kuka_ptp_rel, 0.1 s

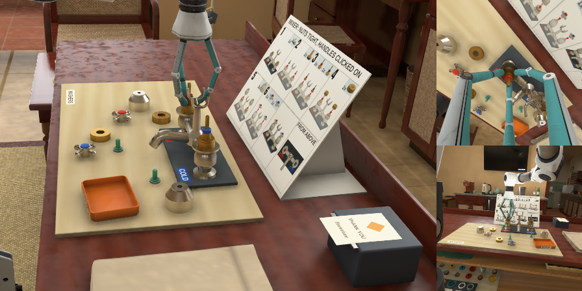R joints 66 29 -67 55 -114 86 -78, 665 -200 114, 0 0 -100, 17 -98 0, 27, tips 0 -20 199, 17 10 199, -17 10 199. Torso joints 435. Base. Camera 298 -1375 626, 31 83 -45, 94 -33 6

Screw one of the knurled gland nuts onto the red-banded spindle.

PTP_REL {A1 0.82, A2 0.41, A3 0.11, A4 0.96, A5 0.38, A6 1.15, A7 0.45}
GRIP(26.9)
